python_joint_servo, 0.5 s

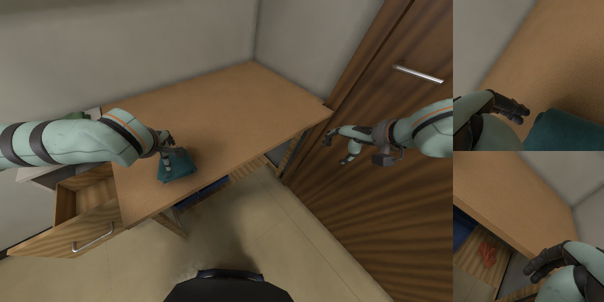R joints 50 92 -25 127 94 -71 56, 511 -280 864, 0 0 -100, 94 33 0, 49, tips 12 9 104, 17 71 105, 3 70 105. L joints 86 73 -59 137 94 -115 132, 488 184 858, 0 -1 -100, -98 -20 0, 80, tips 12 7 104, 18 -87 105, 3 -85 105. Torso joints 115. Base. Head 3 34. Camera 241 4 1206, 61 4 -79, 5 -100 -2
right.servo_j([0.869, 1.603, -0.439, 2.212, 1.639, -1.245, 0.976])
right.gripper.move(0.049)
right.move_thumb(0.012, 0.009, 0.104)
right.move_index(0.017, 0.071, 0.105)
right.move_middle(0.003, 0.070, 0.105)
left.servo_j([1.497, 1.278, -1.030, 2.395, 1.647, -2.002, 2.298])
left.gripper.move(0.080)
left.move_thumb(0.012, 0.007, 0.104)
left.move_index(0.018, -0.087, 0.105)
left.move_middle(0.003, -0.085, 0.105)
torso.move(0.115)
base.move(0.000, 0.000, 0.000)
head.move(0.052, 0.600)

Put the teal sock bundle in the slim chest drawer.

right.servo_j([0.869, 1.604, -0.438, 2.213, 1.640, -1.244, 0.975])
right.move_thumb(0.013, 0.008, 0.104)
left.servo_j([1.619, 1.213, -1.153, 2.362, 1.776, -2.171, 2.608])
left.gripper.move(0.081)
left.move_thumb(0.012, 0.010, 0.103)
left.move_index(0.018, -0.090, 0.104)
left.move_middle(0.003, -0.090, 0.105)
head.move(0.049, 0.600)
